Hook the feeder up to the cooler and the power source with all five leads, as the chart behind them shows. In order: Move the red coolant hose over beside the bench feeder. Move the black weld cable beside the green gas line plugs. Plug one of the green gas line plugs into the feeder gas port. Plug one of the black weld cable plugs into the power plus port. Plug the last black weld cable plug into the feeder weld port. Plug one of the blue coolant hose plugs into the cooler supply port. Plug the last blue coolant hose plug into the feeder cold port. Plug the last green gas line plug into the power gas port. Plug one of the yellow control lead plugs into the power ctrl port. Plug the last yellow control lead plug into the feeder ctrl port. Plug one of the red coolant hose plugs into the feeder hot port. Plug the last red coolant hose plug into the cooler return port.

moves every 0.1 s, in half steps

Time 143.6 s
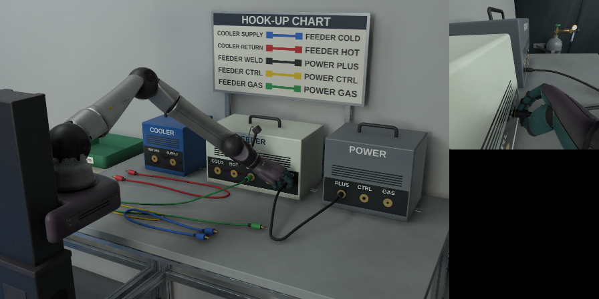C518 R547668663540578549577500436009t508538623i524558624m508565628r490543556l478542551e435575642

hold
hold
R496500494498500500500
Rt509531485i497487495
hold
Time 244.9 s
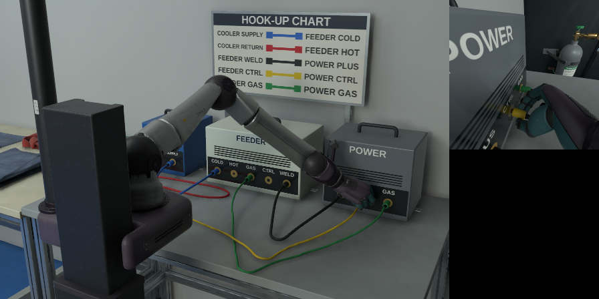C518 R605669626531579553586500449016t515531625i524561626m507561626r490541566l479539560e494576606

Rt502517494i498493497m499493496r500500498l500500498
Rt504529488i497486494m499487493r500500497l501500497
Rt505534484i497483493m499484492
Rt504532485r500500497l501501497
Rt504533485i498482493m499483492r500500497
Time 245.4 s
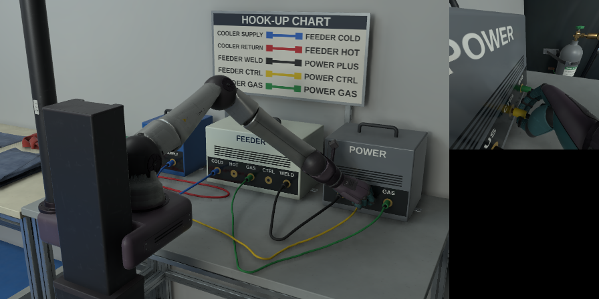C518 R605669626531579553586500449012t515534624i522561625m506560625r490541562l479540556e494576606

Rl500500498
Rr500500497l500500498
R500498502498500502500
R502496506496502502500t504533484r500501497l500501498
R504496510496504502500
R506494514496506502500
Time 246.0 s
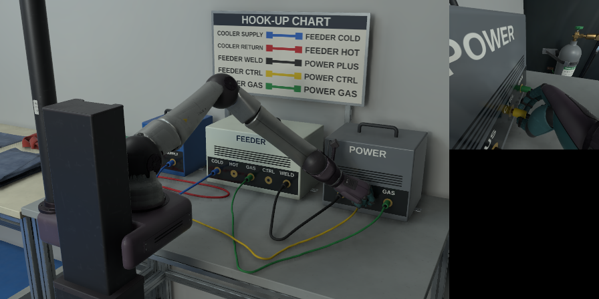C518 R605669626531580551585500448012t514534624i524560625m506560625r491541557l479540552e496574604

R507496518498508502500i497483493r499501499l500501499
R507496522498510502500e521488477
R505496526500510500500e517494483
R505496526500510500500e516498487
Rt509533485i498485494m499482491r500501499e510500492
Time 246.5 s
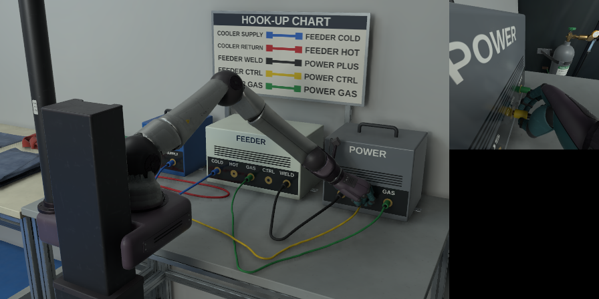C518 R606669627534581547581500442011t510534623i523559624m506561625r490542556l478541552e499572601

hold
hold
Rt508533485i498484494m500483492
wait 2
R503500518
R505500520
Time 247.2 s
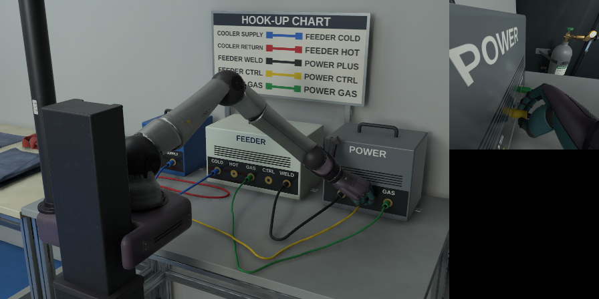C518 R606668628535582546580500440011t511534623i524559625m506561625r490543556l478541551e500571600

hold
R505500518502496500500
R500500506502490500500
R496498494502486498500
R494498492
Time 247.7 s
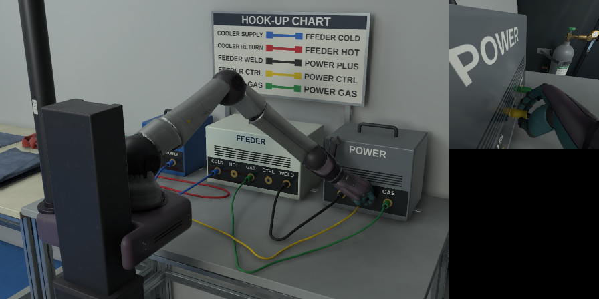C518 R606668628533581548582500443011t511533623i524559625m506560625r490543556l478541551e499571600

hold
R496498496502496500500
hold
hold
hold
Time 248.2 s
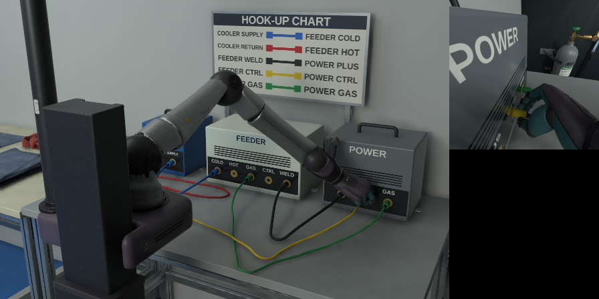C518 R606668627532581550584500446012t513533624i524559625m507560625r490543556l478541551e498572602

hold
R496498496t505533484
R496498494
hold
hold
Rt504533485
hold
R496498494
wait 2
R494494490t501517494i498492497m499491496
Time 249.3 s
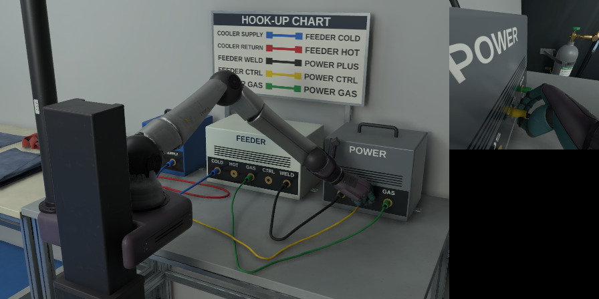C518 R606668627532581550584500446012t513534624i524560625m507561625r490543556l478541551e497572602

R492488486t500499500i500499500m500499500
R487478480t500498500i500502500m500502500
R485466474t499497500i500504500m500504500
R481450467498500500500t500495500i500507500m500506499r500499502l500499502
R477442459496500502500t501495500i500505500m500504500r500497503l500499504
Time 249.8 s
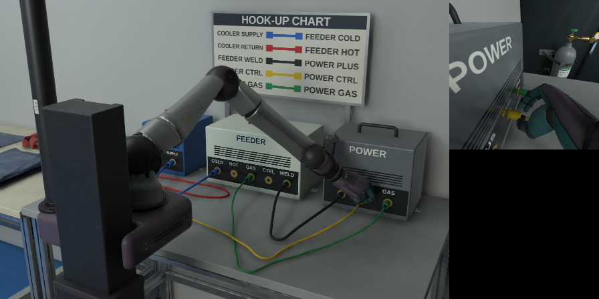C518 R604664624532581549584500446021t513529624i524564625m507565626r490542556l478541552e495568602

R468438447494500504500t501497500r500498506l500499503
R462442437490500506500t501500500r500499504l501498503
R460452437488500508500l501498503
R466464443488500508500i499500500r500500502l501499503
R477478461r500500502
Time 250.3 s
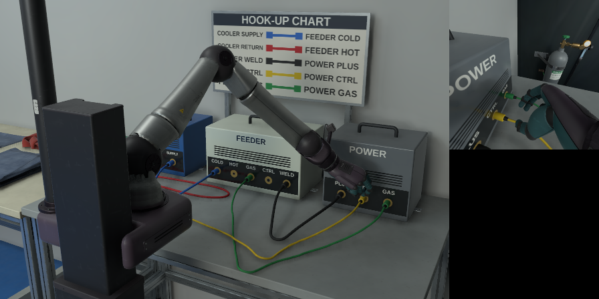C518 R597654613529585544584500445025t514527624i524567625m507567626r490540562l479538557e493552593

Rt501500500r500500502
Rr500500502l500500501
Rr500500502
hold
Rl500501501
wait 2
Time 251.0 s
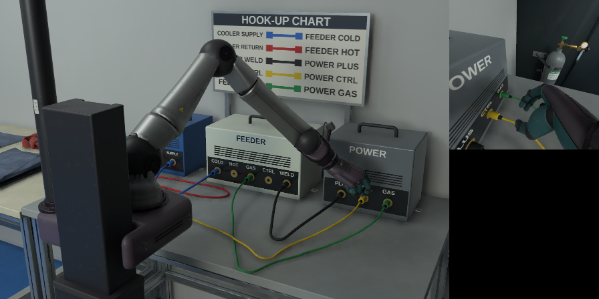C518 R596653611528586543584500446025t515527624i523567625m507567626r490540566l478539560e493549590

hold
R498500496
hold
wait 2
R500498498 B500501500
B500506500
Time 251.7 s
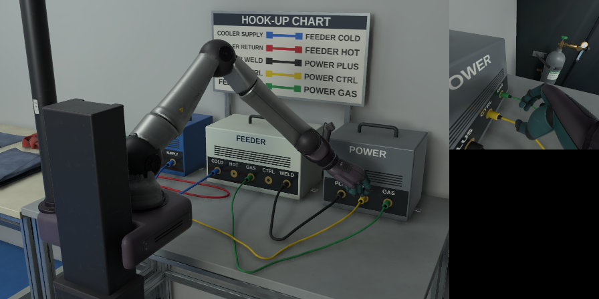C518 R595653610528586543584500446025t515527624i523567625m507567626r490540566l478539560e493550591

B500515500
B500527500
B500539499
B501548499
B501556499
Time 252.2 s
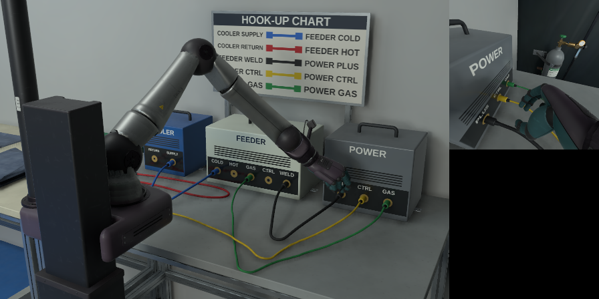C518 R580653619528586543584500445025t515527624i523567625m507567626r490540566l478539560e480549598

B501562500
B500567499
B500569499
B500569499
B501568499
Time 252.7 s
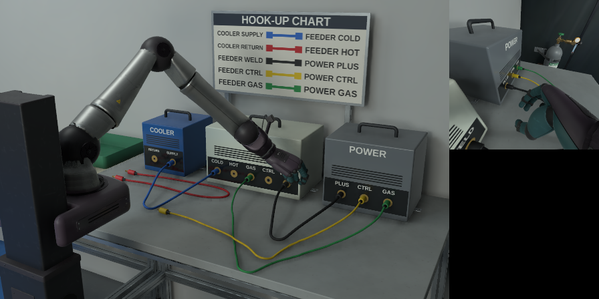C518 R550653637528586543584500445025t515527624i523567625m507567626r490540566l478539560e451549616

B501565499
B501560499
B500552500
B500543500
B500533500
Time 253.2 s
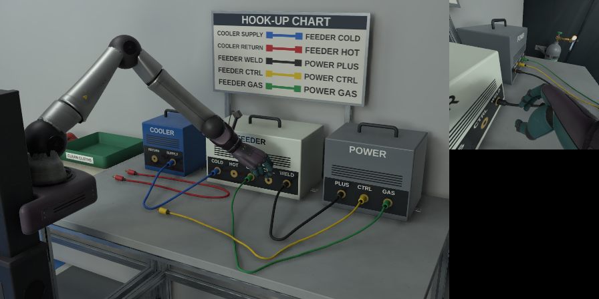C518 R526653651528586543583500445025t515527624i523567625m507567626r490540566l478539560e425549631

B501523499
B500511500
hold
hold
hold
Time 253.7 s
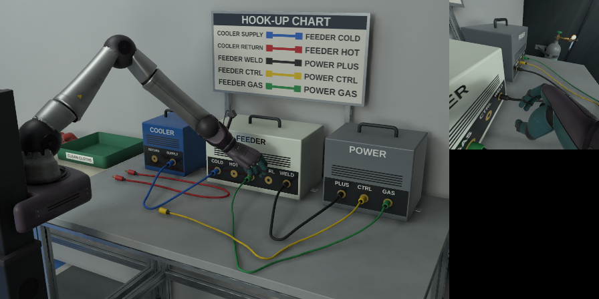C518 R523653653528586543583500445025t515527624i523567625m507567626r490540566l478539560e421550634

hold
hold
hold
hold
R476500493498486500500
R452502486494472502500
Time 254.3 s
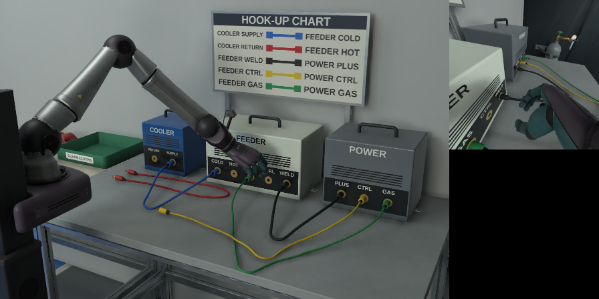C518 R523653653528586543584500446025t515527624i523567625m507567626r490540566l478539560e420550635

R419502477490456504500e424516571
R399502473486444504500e418520571
R385500470484436503500e424518561
R381498468484432501500e437508542
R379498466484430499500e451500526
